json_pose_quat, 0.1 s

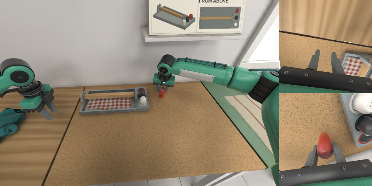R 670 -187 90, 24 -8 -97, 32 95 0, 37. L 486 351 152, 0 0 -100, 100 -1 0, 30. Base. Head -4 42. Camera 139 -6 557, 74 -6 -67, -8 -100 0
{"right": {"position": [0.670, -0.187, 0.090], "rotation": [0.125, 0.160, 0.979, -0.019], "gripper": 0.037}, "left": {"position": [0.486, 0.351, 0.152], "rotation": [0.000, -0.710, -0.704, 0.001], "gripper": 0.030}, "base": [0.000, 0.000, 0.000], "head": [-0.079, 0.729]}

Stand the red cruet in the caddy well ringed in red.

{"right": {"position": [0.699, -0.154, 0.095], "rotation": [0.128, 0.193, 0.972, -0.028], "gripper": 0.028}, "left": {"position": [0.485, 0.351, 0.152]}, "head": [-0.082, 0.729]}
